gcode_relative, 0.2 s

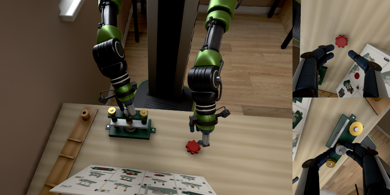R 495 -19 896, -1 0 -100, -65 -76 1, 25, tips 0 -23 145, 12 18 147, -12 20 147. L 498 249 859, 0 0 -100, 88 48 0, 35, tips 0 26 145, 12 -26 147, -12 -26 147. Base. Camera 869 190 1542, -56 -20 -80, -31 95 -2

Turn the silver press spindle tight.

T1 G91 G1 X-1.2 Y-0.1 Z0.3 A-0.4 B0.3 C22.8 S35.8
T1 M100 (thumb) 0.0 -3.1 -0.1
T1 M100 (index) 0.0 4.8 0.1
T1 M100 (middle) 0.0 3.4 0.0
T2 G91 G1 X0.0 Y0.0 Z0.0 A0.0 B0.0 C0.0 S35.3
